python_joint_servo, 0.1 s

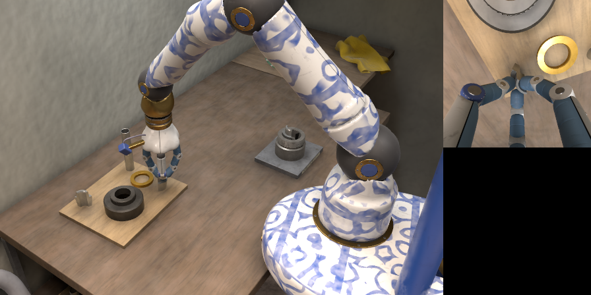R joints -10 35 -19 107 16 40 45, 510 -46 59, 1 -1 -100, 44 -90 1, 7, tips 0 -11 147, 11 6 147, -10 6 147. Torso joints 578. Base. Camera 68 760 817, 27 -75 -60, -94 -35 1
arm.servo_j([-0.168, 0.614, -0.337, 1.870, 0.288, 0.697, 0.785])
arm.gripper.move(0.007)
arm.move_thumb(0.000, -0.011, 0.147)
arm.move_index(0.011, 0.006, 0.147)
arm.move_middle(-0.010, 0.006, 0.147)
torso.move(0.578)
base.move(0.000, 0.000, 0.000)

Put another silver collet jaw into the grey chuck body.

arm.gripper.move(0.003)
arm.move_thumb(0.000, -0.011, 0.146)
arm.move_index(0.010, 0.006, 0.147)
arm.move_middle(-0.006, 0.003, 0.147)
